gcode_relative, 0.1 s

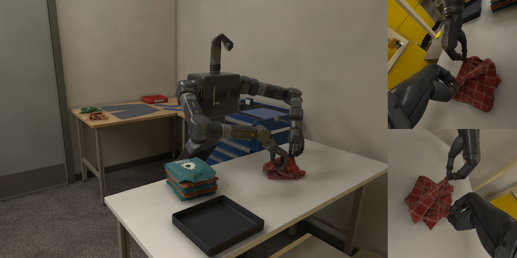R 479 32 876, 2 4 -100, 43 90 4, 0, tips 17 46 122, 21 58 126, 4 54 125, -13 51 121, -28 53 110. L 461 164 911, 0 0 -100, -66 75 0, 0, tips 18 -46 121, 23 -59 126, 4 -55 124, -13 -52 122, -28 -53 109. Base. Camera 1322 -1121 1482, -77 57 -29, 59 81 2

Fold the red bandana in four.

T1 G91 G1 X0.4 Y-2.4 Z5.9 A0.1 B-0.3 C-1.0 S0.0
T2 G91 G1 X0.7 Y-0.2 Z3.4 A0.4 B0.2 C1.3 S0.0
